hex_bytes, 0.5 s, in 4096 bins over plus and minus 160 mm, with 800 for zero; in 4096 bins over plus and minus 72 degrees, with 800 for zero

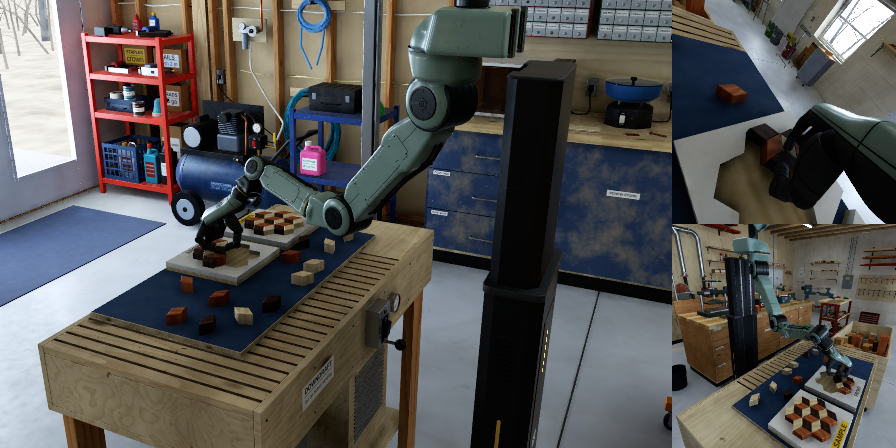R -325 768 1804, 0 100 2, -100 0 -9, 13, tips 23 34 129, 23 78 131, 8 54 76, -14 52 68. Base. Camera 827, 0 36 93, 100 0 0

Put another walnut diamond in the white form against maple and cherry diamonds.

802804828800800800E788027A781F7F2849820800800800800800800800800800
